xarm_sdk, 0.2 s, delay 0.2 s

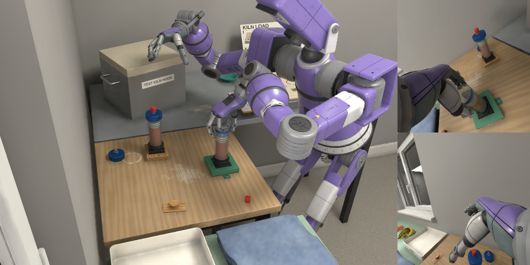R 441 -302 361, 36 70 -62, 92 -17 35, 96, tips 15 -12 123, 21 106 124, 4 106 125, -13 107 122. L 371 -101 153, 0 0 -100, -96 27 0, 54, tips 15 -12 124, 23 -81 125, 7 -81 125, -10 -40 66. Base. Camera 1072 714 818, -50 -68 -53, -81 59 0
right.set_servo_cartesian([441.3, -301.8, 361.3, 150.7, -44.5, 101.4])
right.set_gripper_position(850)
right.move_thumb(14.9, -12.0, 123.1)
right.move_index(21.1, 105.6, 124.2)
right.move_middle(3.9, 106.3, 125.3)
right.move_ring(-12.5, 106.7, 121.6)
left.set_servo_cartesian([371.1, -101.2, 152.9, 179.8, 0.2, -105.9])
left.set_gripper_position(476)
left.move_thumb(14.9, -12.3, 124.5)
left.move_index(23.2, -80.9, 125.5)
left.move_middle(6.5, -81.2, 125.3)
left.move_ring(-10.0, -40.1, 66.2)
base.move(0.0, 0.0, 0.0)

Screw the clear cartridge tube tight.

right.set_servo_cartesian([441.3, -301.7, 361.4, 150.7, -44.6, 101.4])
left.set_servo_cartesian([371.1, -101.1, 152.9, 179.8, 0.2, -106.9])
left.set_gripper_position(352)
left.move_thumb(15.0, -19.2, 124.5)
left.move_index(23.2, -72.7, 125.5)
left.move_middle(6.5, -72.9, 125.3)
left.move_ring(-10.0, -40.1, 66.3)
